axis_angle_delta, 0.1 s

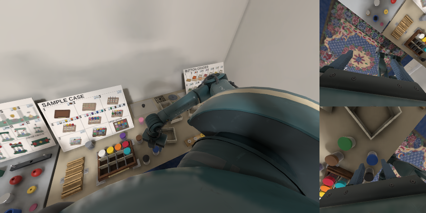R 296 -233 852, 0 0 -100, -92 -40 0, 48. L 373 338 1128, 0 0 -100, 0 -100 0, 110. Base. Head -45 43. Camera 88 -58 1405, 52 -52 -68, -71 -71 0

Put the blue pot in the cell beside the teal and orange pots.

right position: 0.1 -0.1 -0.2; rotation: -0.59 0.32 -0.74 0.1
left position: 0.0 0.0 0.0
base: 0.0 0.0 0.0
